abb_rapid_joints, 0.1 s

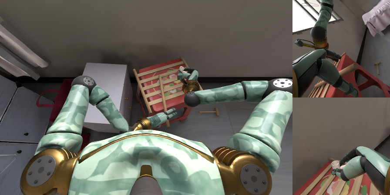R joints 100 46 47 130 7 86 9, 458 -176 500, 74 39 -55, 49 -87 4, 6, tips 17 25 104, 13 50 104, 5 37 53. L joints 81 8 47 137 -24 75 -71, 238 -92 445, 25 -46 -85, -46 71 -53, 81, tips 12 11 103, 18 -89 104, 3 -90 105. Torso joints 247. Head 0 66. Camera 114 -1 964, 40 0 -92, 0 -100 0
T_ROB_R: MoveAbsJ [100.2,46.1,47.2,130.2,6.9,85.5,8.8], vmax, fine, tool0;
T_ROB_R: g_MoveTo 5.8;
T_ROB_R: Set_thumb [16.8,25.0,104.3];
T_ROB_R: Set_index [13.4,49.5,104.0];
T_ROB_R: Set_middle [5.5,37.4,52.6];
T_ROB_L: MoveAbsJ [81.4,7.6,46.5,137.0,-23.6,75.4,-70.6], vmax, fine, tool0;
T_ROB_L: g_MoveTo 80.6;
T_ROB_L: Set_thumb [12.5,10.8,103.0];
T_ROB_L: Set_index [17.8,-89.0,104.3];
T_ROB_L: Set_middle [3.4,-89.7,105.2];
Set_torso [247.3];
Set_head [0.0,66.0];

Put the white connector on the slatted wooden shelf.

T_ROB_R: g_MoveTo 0.0;
T_ROB_R: Set_thumb [16.8,62.5,84.0];
T_ROB_R: Set_index [22.3,12.6,76.0];
T_ROB_R: Set_middle [5.4,37.0,53.0];
T_ROB_L: MoveAbsJ [75.4,9.9,45.9,136.4,-31.0,78.4,-65.4], vmax, fine, tool0;
T_ROB_L: Set_thumb [13.0,10.5,102.8];
T_ROB_L: Set_index [18.0,-88.6,104.5];
T_ROB_L: Set_middle [3.4,-89.9,105.2];
